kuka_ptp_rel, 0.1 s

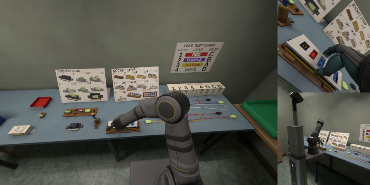R joints -3 34 43 121 83 -43 -62, 422 243 57, 1 0 -100, 100 0 1, 52, tips 13 8 104, 18 73 106, 3 74 105. Torso joints 526. Base. Camera 22 154 724, 73 -5 -68, -7 -100 0

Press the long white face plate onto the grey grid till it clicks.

PTP_REL {A1 -0.08, A2 0.34, A3 -0.21, A4 -0.11, A5 -0.43, A6 0.00, A7 0.25}
GRIP(37.3)
